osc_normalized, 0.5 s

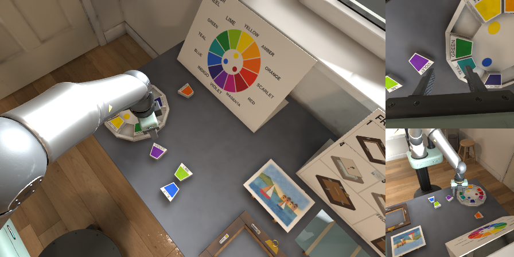R 589 142 61, 4 -4 -100, 34 94 -3, 58. Camera 457 -178 771, 29 30 -91, 76 -65 3

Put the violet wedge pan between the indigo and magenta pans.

[-0.082, -0.173, -0.005, -0.061, -0.200, -0.542, -0.05]
